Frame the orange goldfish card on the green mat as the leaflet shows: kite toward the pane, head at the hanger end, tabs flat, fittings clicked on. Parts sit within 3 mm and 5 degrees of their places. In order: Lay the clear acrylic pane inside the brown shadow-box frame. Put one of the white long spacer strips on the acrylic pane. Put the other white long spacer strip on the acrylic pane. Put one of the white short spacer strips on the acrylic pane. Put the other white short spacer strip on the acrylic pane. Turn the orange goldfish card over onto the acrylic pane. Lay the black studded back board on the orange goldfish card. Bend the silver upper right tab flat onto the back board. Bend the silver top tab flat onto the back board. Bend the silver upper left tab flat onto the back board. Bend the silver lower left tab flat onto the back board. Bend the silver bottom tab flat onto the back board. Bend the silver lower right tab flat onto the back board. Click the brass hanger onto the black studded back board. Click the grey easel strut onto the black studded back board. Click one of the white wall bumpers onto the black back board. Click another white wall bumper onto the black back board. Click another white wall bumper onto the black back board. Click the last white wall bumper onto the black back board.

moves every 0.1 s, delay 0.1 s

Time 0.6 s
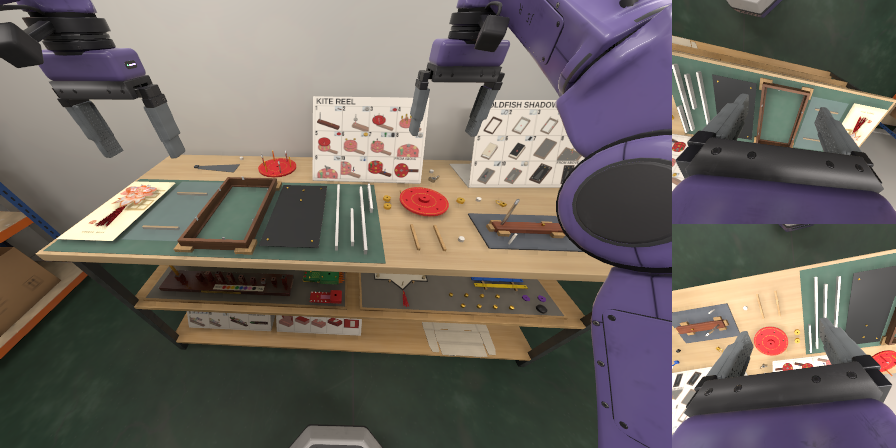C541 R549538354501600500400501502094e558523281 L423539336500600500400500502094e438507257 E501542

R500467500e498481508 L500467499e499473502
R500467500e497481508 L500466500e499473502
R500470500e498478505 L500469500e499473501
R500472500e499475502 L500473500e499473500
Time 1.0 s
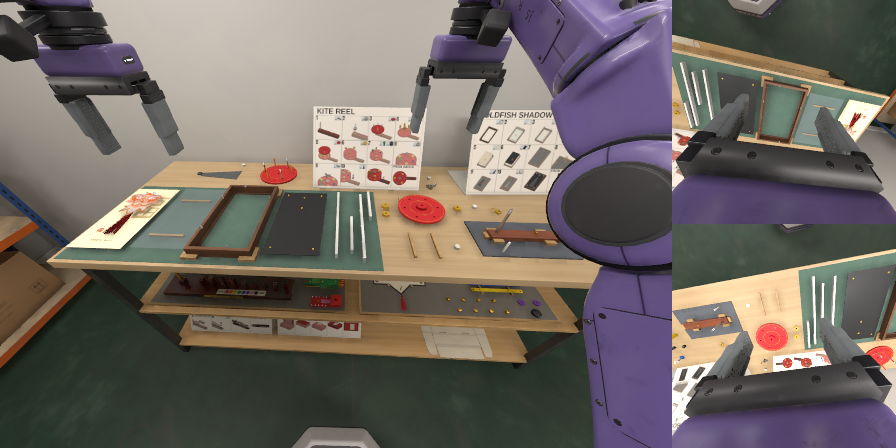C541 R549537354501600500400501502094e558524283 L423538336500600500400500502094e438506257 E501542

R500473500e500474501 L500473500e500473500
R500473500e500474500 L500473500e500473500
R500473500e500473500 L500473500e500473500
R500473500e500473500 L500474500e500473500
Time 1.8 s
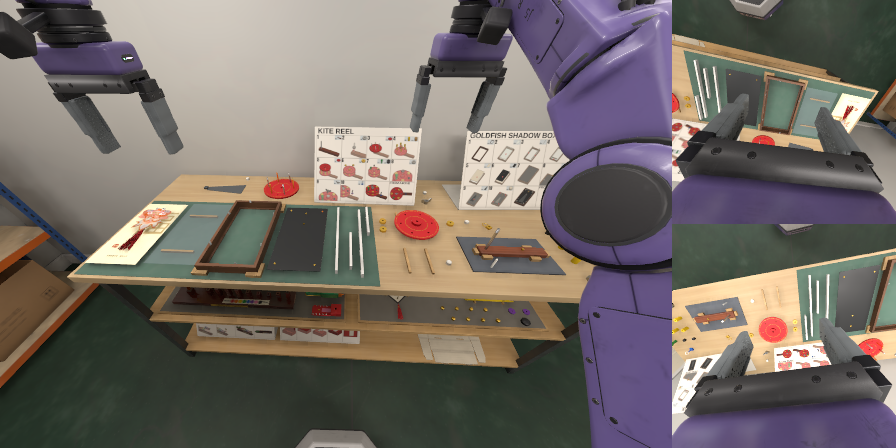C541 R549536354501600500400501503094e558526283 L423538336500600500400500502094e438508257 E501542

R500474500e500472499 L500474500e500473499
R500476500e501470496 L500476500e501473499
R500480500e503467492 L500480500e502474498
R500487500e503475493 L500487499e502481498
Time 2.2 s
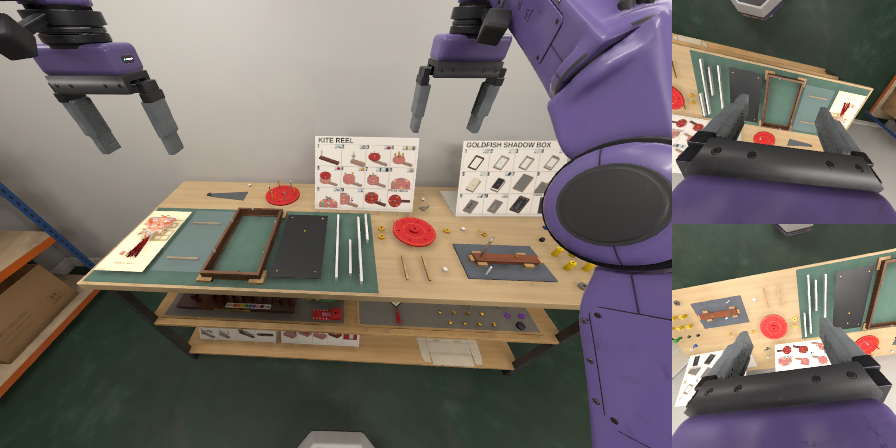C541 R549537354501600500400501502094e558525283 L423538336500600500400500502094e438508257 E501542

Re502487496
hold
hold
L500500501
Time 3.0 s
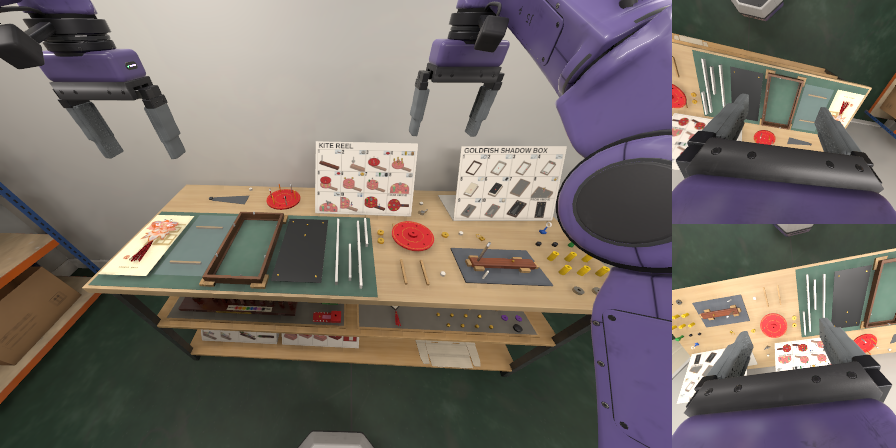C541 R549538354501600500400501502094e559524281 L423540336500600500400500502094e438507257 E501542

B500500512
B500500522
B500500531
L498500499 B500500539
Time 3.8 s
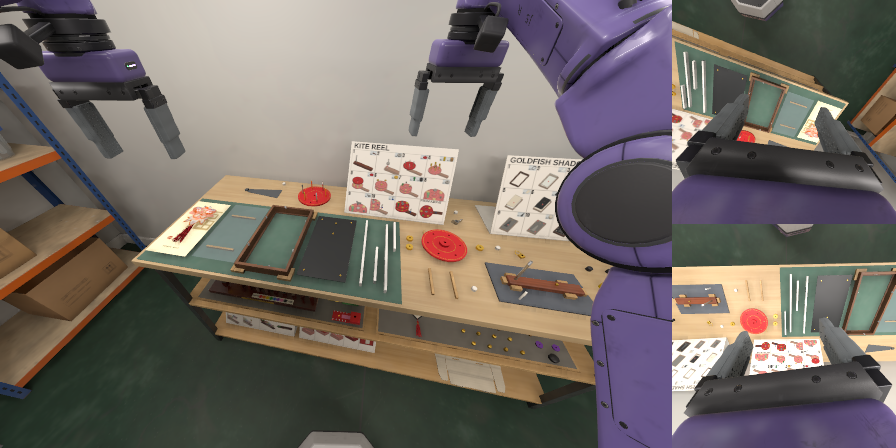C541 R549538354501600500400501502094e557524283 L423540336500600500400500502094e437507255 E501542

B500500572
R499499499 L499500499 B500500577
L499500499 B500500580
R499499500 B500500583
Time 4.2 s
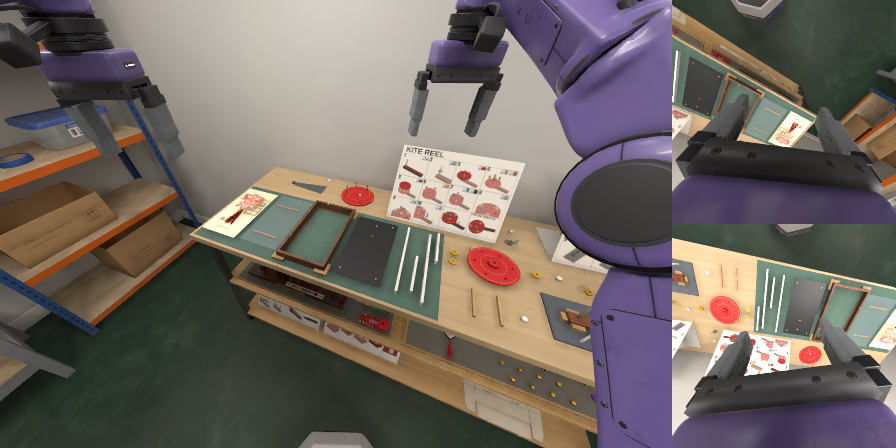C541 R549538354501600500400501502094e558524281 L423540336500600500400500502094e438507256 E501542

B500500584
B500500585
B500500584
B500500583
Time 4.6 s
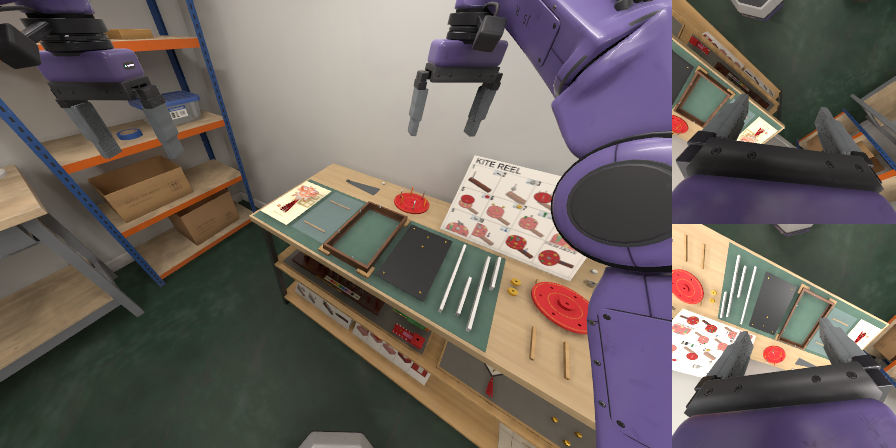C541 R548538354501600500400501503094e558524282 L423540336500600500400500502094e438507256 E501542

B500500581
B500500578
B500500573
B500500568
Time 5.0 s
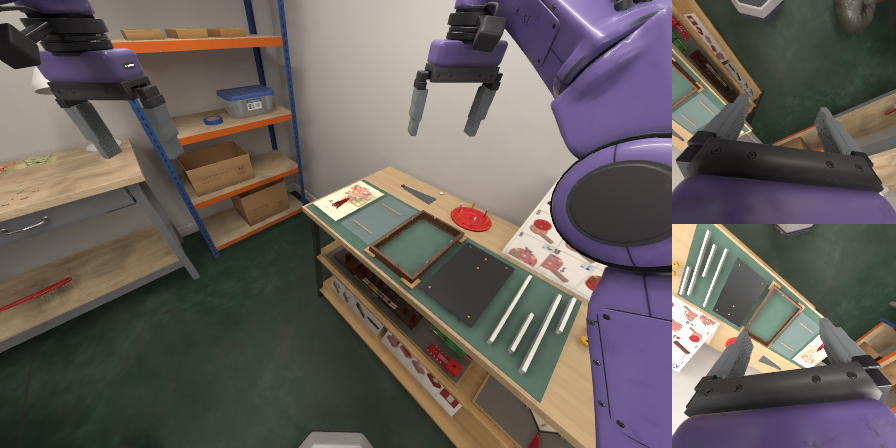C541 R548538354501600500400501502094e558524282 L423540336500600500400500502094e438507256 E501542

B500500562
R501500499 B500500555
B500500548
B500500540
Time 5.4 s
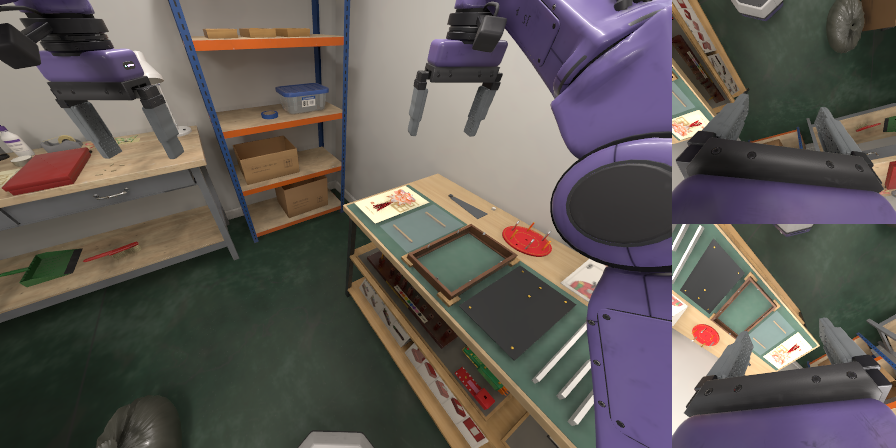C541 R548538354501600500400501502094e558524282 L423540336500600500400500502094e438507256 E501542

L502499500 B500500532
R502500500 B500500523
B500500514
R503500499 L502500501 B501500505
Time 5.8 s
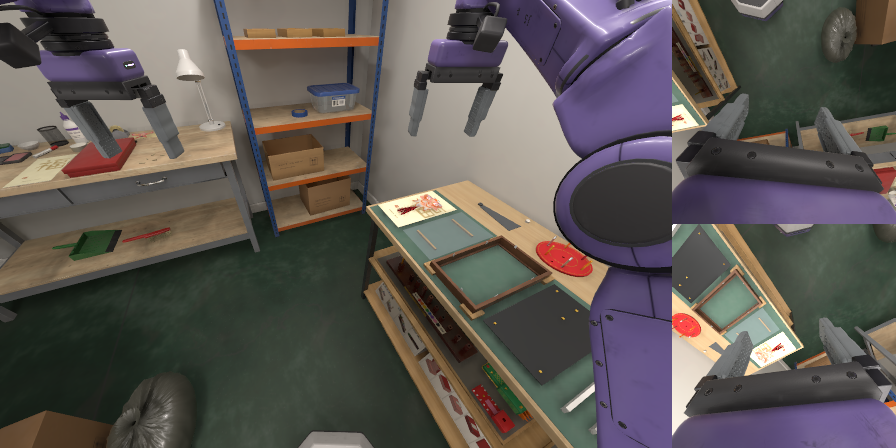C541 R548538354501600500400501502094e558524282 L423540336500600500400500502094e438507256 E501542

B506500500
B516500499
B528500499
B539500499
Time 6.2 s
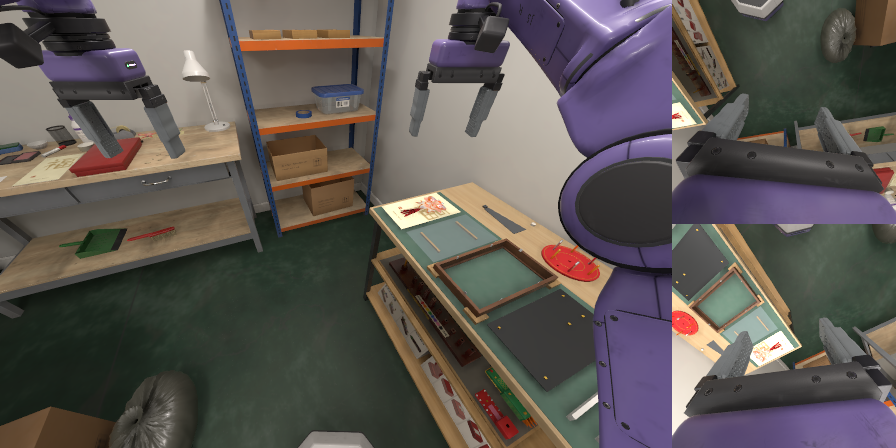C541 R549538354501600500400501503094e559523283 L423539336500600500400500502094e438507259 E501542

B549500499
B557500499
B562500499
R500500501 B566500499
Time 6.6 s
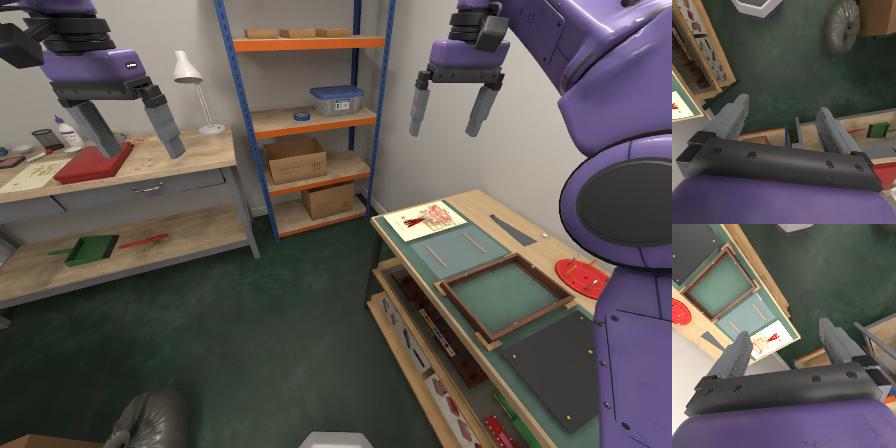C541 R549538354501600500400501502094e559523281 L423539336500600500400500502094e438507257 E501542

B568500500
B569500500
B567500499
B563500499
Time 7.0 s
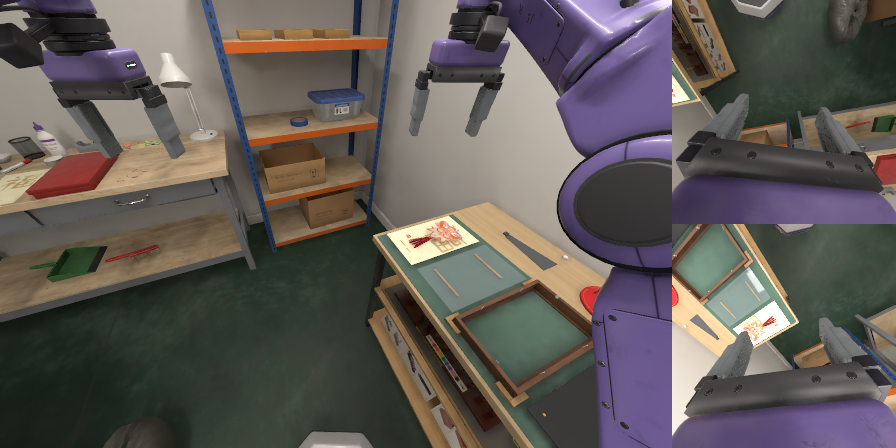C541 R549538354501600500400501502094e559523281 L423540336500600500400500502094e438507257 E501542

B557500499
B550500500
B541500500
B531500500
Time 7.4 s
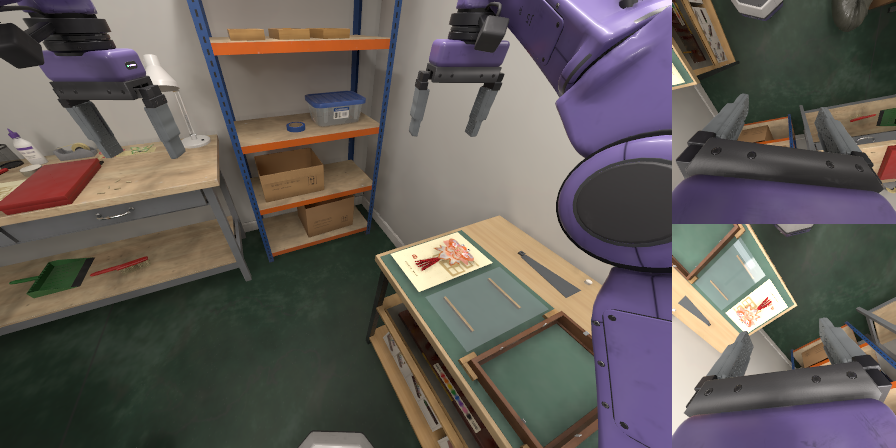C541 R549538354501600500400501502094e558523281 L423540336500600500400500502094e438507256 E501542

B520500499
hold
B501500494
B499500484
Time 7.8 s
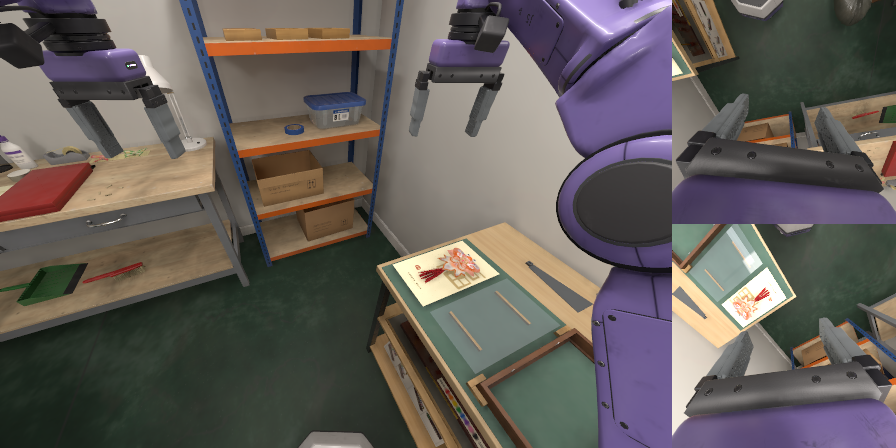C541 R549538354501600500400501502094e559523280 L423540336500600500400500502094e438507256 E501542

B500500471
R503501501 L502500502 B500500459
L503501504 B500500449
B500500440
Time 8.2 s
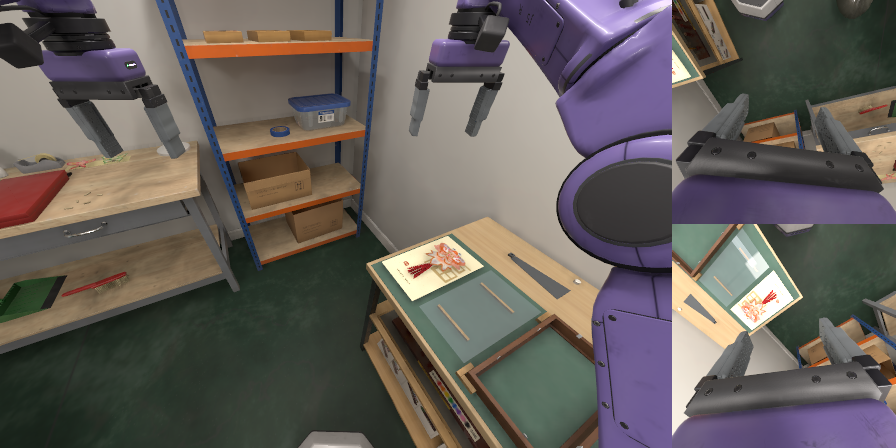C541 R549538354501600500400501502094e559523282 L423540336500600500400500502094e439507257 E501542

B500500432
L502499498 B500500426
R501499499 B500500422
B500500420
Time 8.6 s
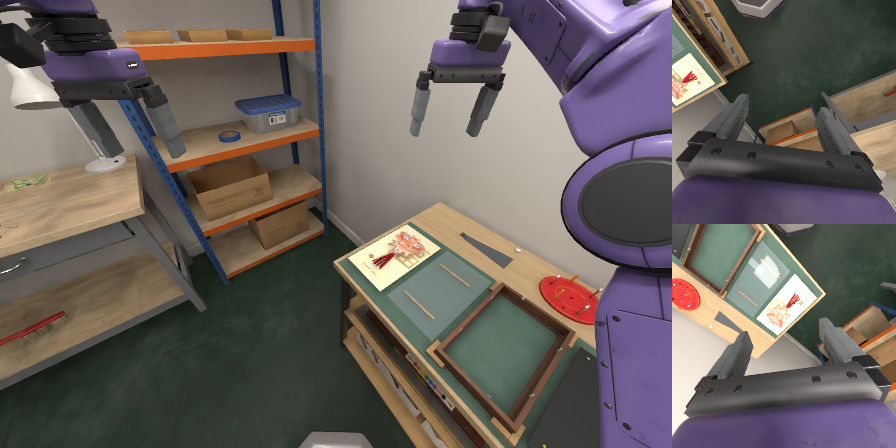C541 R549538354501600500400501502094e561523279 L424540336500600500400500502094e440507259 E501542

B500500420
B500500422
B500500425
B500500430
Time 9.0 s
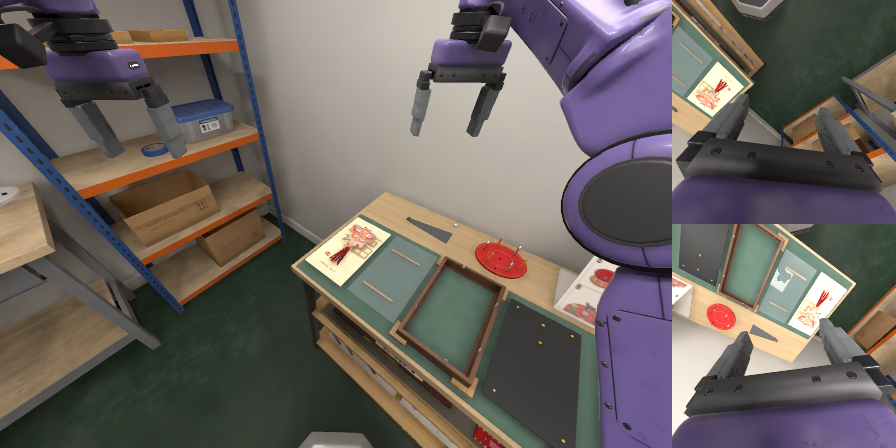C541 R549538354501600500400501502094e559523281 L424540336500600500400500502094e438507257 E501542

B500500437
R499500500 B500500447
L498500500 B500500457
L498500499 B500500468
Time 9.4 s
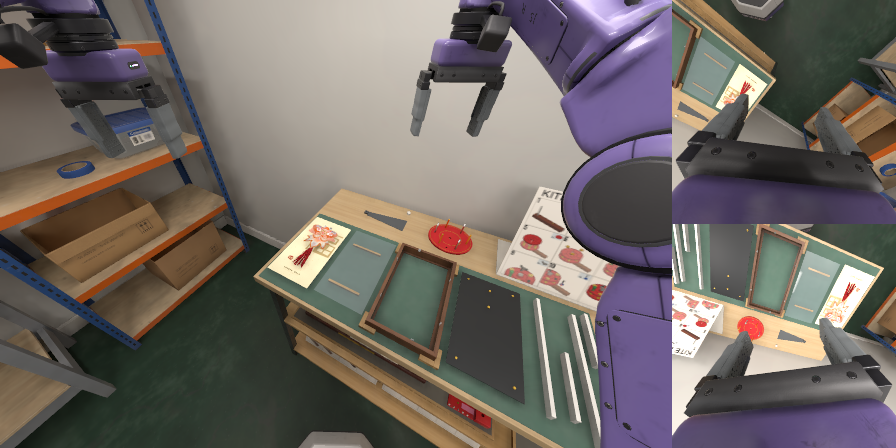C541 R549538354501600500400501502094e559523281 L424540336500600500400500502094e438507257 E501542

R498500500 B500500479
L498500499
R497500500 L498500499
hold
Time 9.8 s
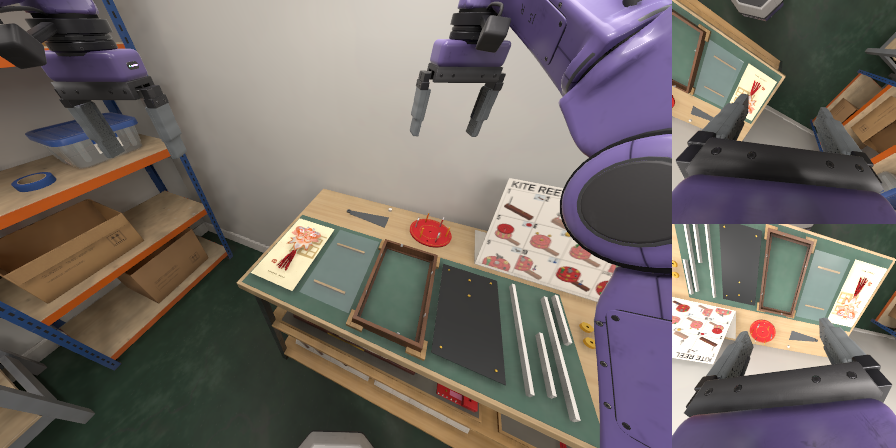C541 R549538354501600500400501502094e558523281 L424540336500600500400500502094e438507257 E501542

hold
hold
hold
E498500
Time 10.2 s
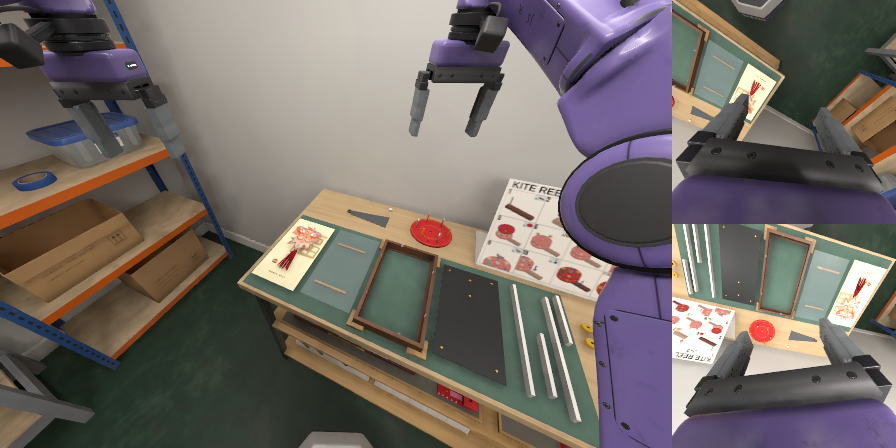C541 R549538354501600500400501502094e559523281 L423540336500600500400500502094e439507257 E501542

E482501
E452503
E417506
E389508
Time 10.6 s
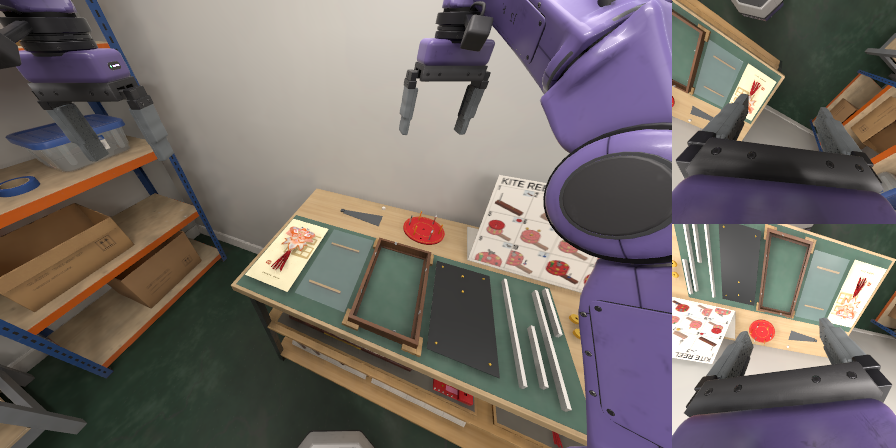C541 R541538357501600500400501496094e555523285 L417540331500600500400500496094e437507253 E498542

E375509
E379509
E401507
E436505
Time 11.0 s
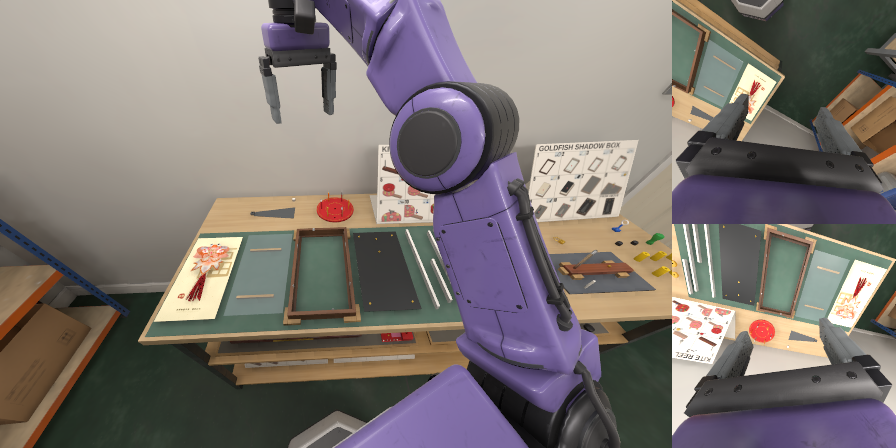C543 R485537363501600500410501456094e527523303 L382539289500600500410500456094e432507225 E473544

hold
hold
hold
hold
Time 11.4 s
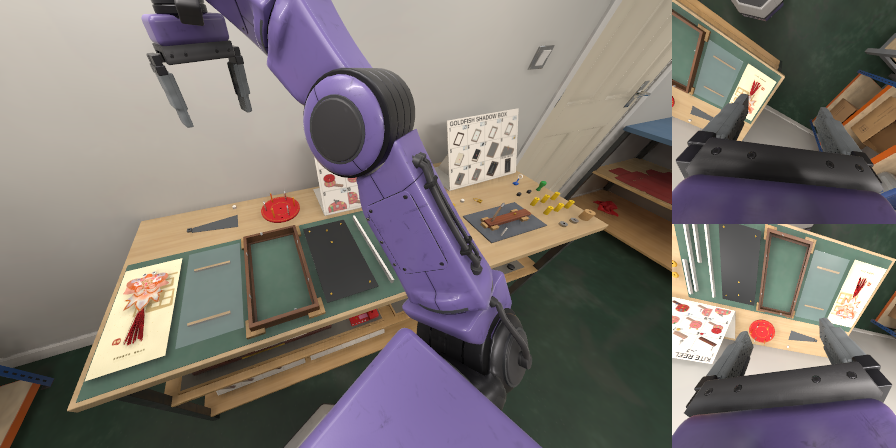C544 R448537354501600501426501432094e505522308 L370538254500600500426500432094e436506207 E457545

hold
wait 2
R500503500499500499500
R500512502498501498500
R500527503495501495500e501505509
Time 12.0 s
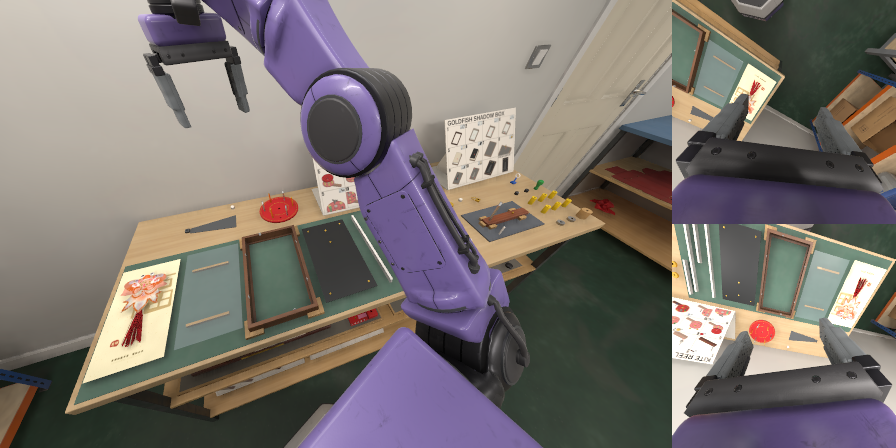C544 R447537354501600500427501432094e505522308 L370538253500600500427500432094e436506207 E457545

R500543504493502492500e503508514
R499558502491502489500e503513521
R499570499491500486500e504516524
R500578492491498485500e505519528
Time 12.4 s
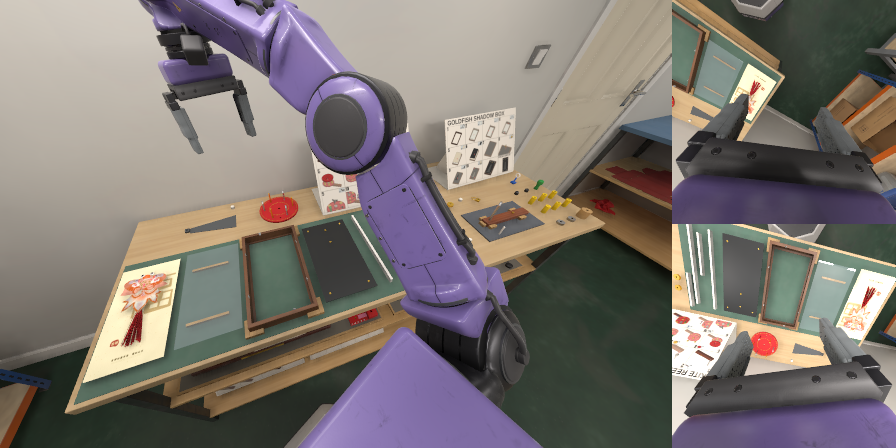C544 R447549355509599493426502433094e506524312 L370538253500600500427500432094e436506207 E457545

R503593485492500483500e507527536
R508606477493504481500e509539542
R512612469496507481500e512550547
R515605463501507486500e517556547
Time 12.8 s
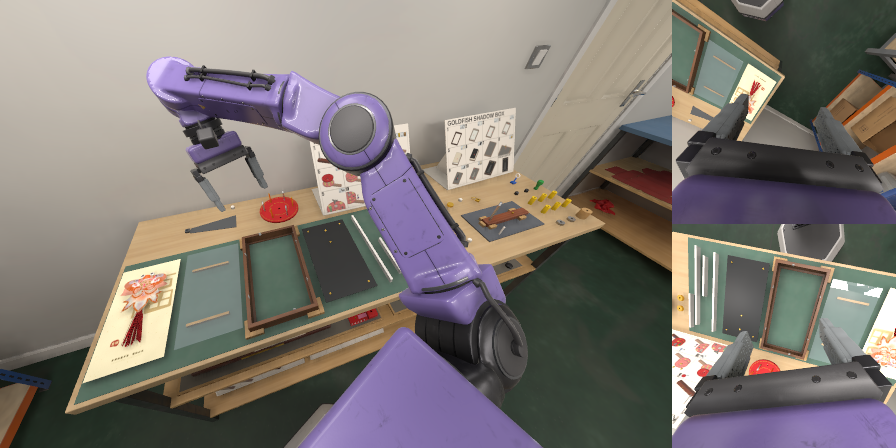C544 R448585349531593482426512434094e508533324 L370538253500600500427500432094e436506207 E457545

R514591460505506493500e522558543
R511573460509507501500e527559537
R508554463511508508500e531557531
R504538470512511514500e534554525
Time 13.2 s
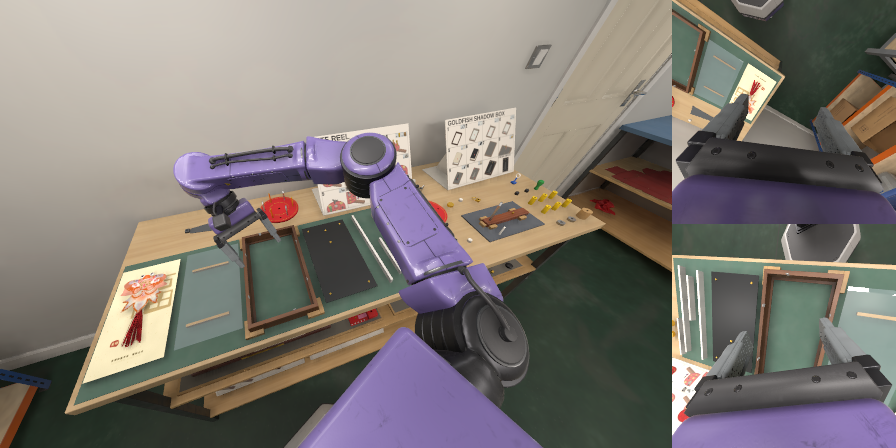C545 R453615336537592485422522441094e514552338 L370538253500600500427500432094e436506206 E457545

R501524478512513518500e535547519
R498514485511514520500e535542514
R498506491509514520500e530533509
R498501495508513517500e525526506
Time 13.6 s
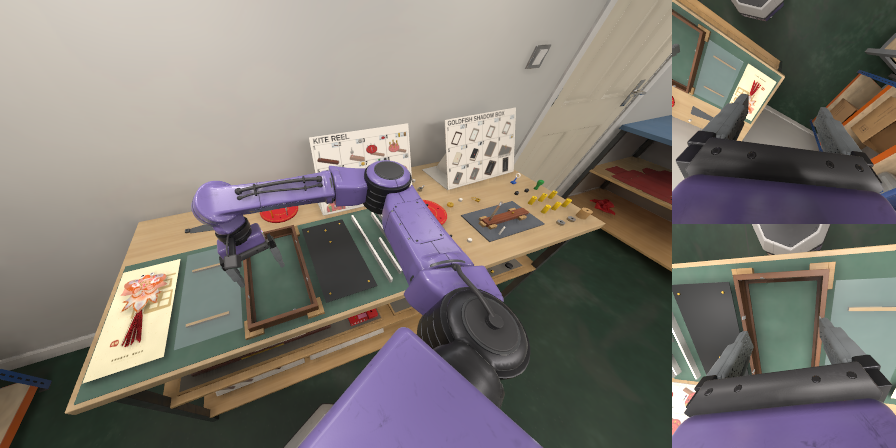C544 R453624329519598493412514454094e525569345 L370538253500600500427500432094e436506206 E457545

R498498498506510513500e519519503 Le499502500
R499498499504506508500
hold
R500499500500501502500
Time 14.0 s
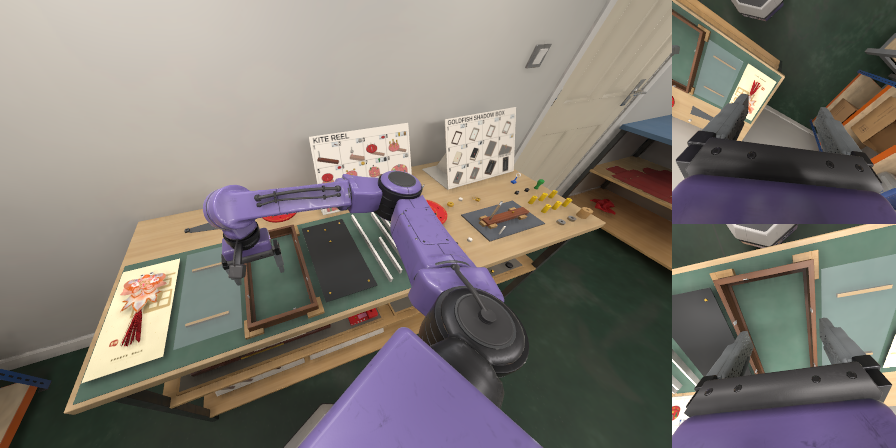C544 R452623327501600500406501466094e533576347 L370538253500600500427500432094e436506207 E457545

hold
R500500500
hold
hold
R490508497500500500460 L504510509502499500500
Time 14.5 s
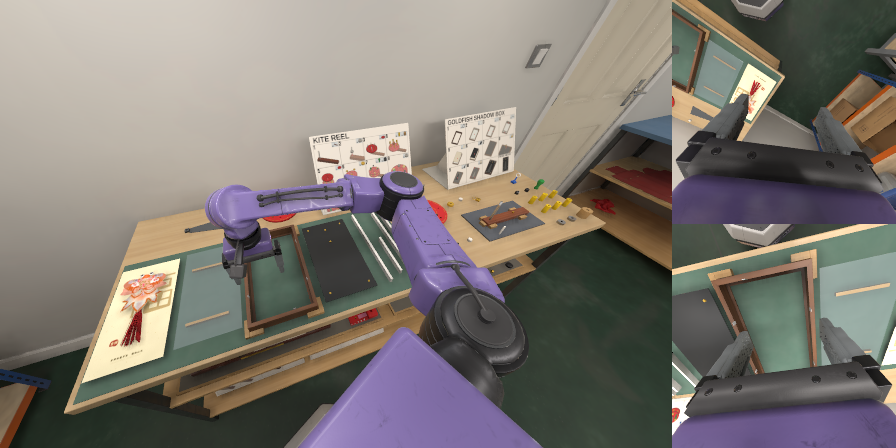C544 R452623328500600500406500467094e534576347 L370538253500600500427500432094e436506207 E457545

R480517495500500500460 L509521519504498499500
R467529492500500500460e466517493 L515536533506496498500
R459536491500500500460e461521490 L519546542508494498500
R460538490500500500460e462523488 L522553548510493498500
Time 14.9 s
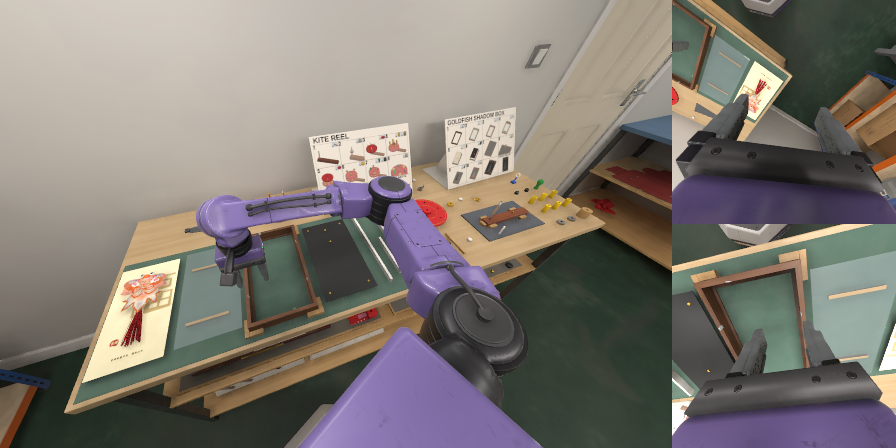C544 R447628326500600500406500467052e528579346 L372544258501600504428503431094e438506208 E457545

R465535492500500500479e469520488 L524556551511493498500
R473530493501500501500e476518489 L525556551511494498500
R479525495e481517490 L525556551511494497500
R487517496e490511494 L524556551511493497500
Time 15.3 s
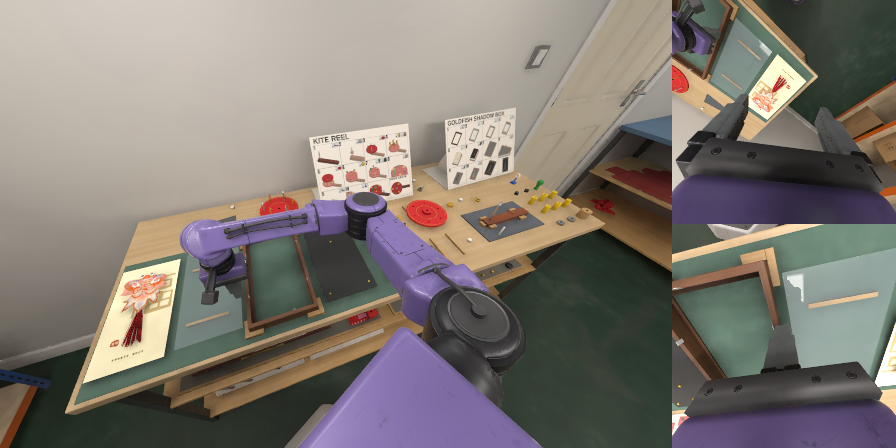C544 R434641323501600500406501467000e516586342 L381565277503599516435514426094e444507213 E457545

R493509498 L524557552511493497500e497507516
L524556552511493498500e488506512
L524556551512493498500e484507512
L525557549514492497500e486509515
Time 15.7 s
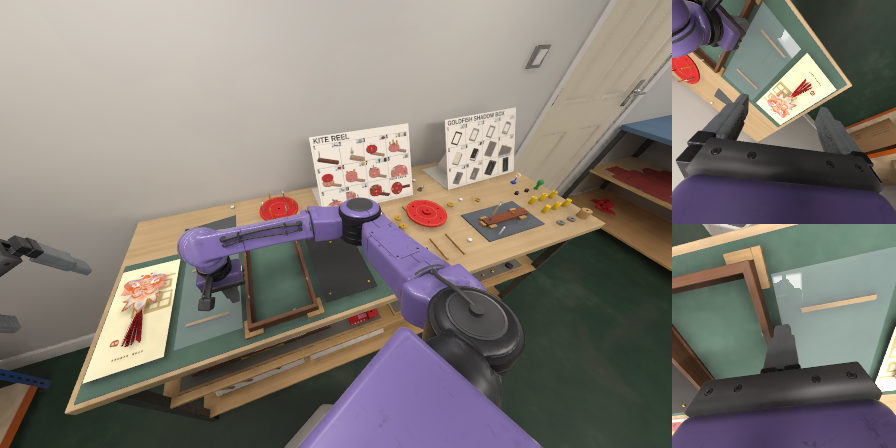C545 R431645322500600500406500467000e513589340 L389584295504596528441525423094e443509219 E457545

L525559544517490496460e486510515
L525561533524486494500
L523558520530482493500
L517547504528482494500
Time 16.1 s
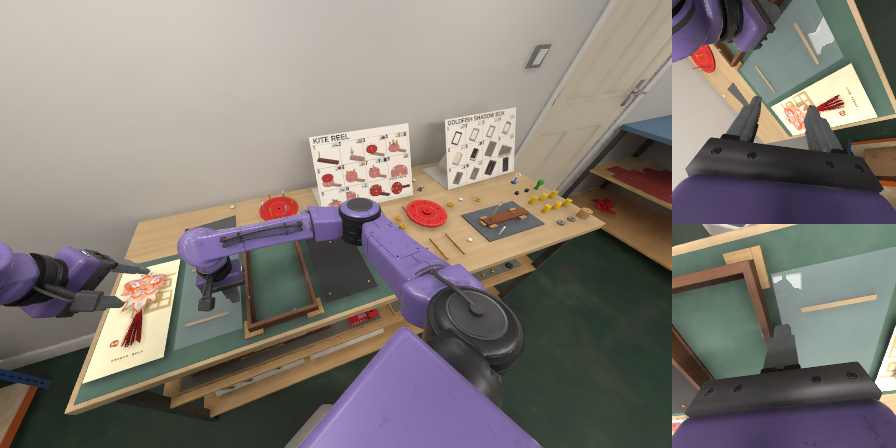C545 R431645322500600500406500467000e513589340 L397602308505589545451541423061e438512224 E457545

L512534492523484495500
L509525487518488496500
L508520487517489496500
L506520485519488495500
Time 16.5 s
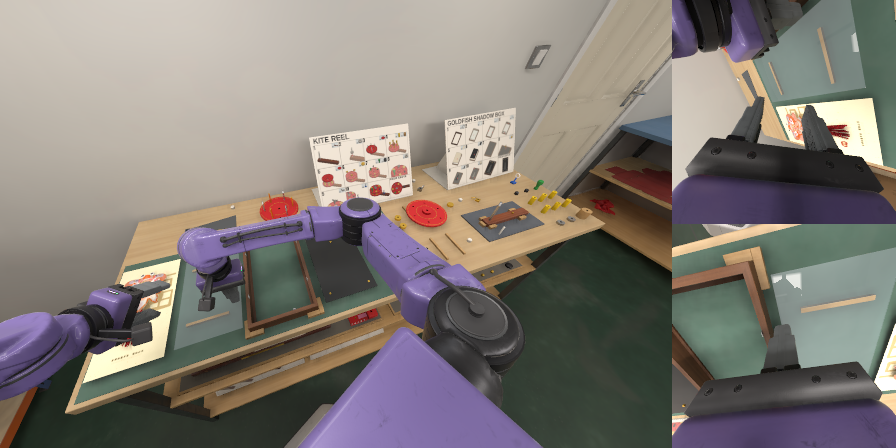C544 R431644323500600500406500467000e513589341 L402616308500572569468565431054e408520209 E457545

L503520482523485494500
L501521478527482494500
L501522475529480494500
L503524472530479493500
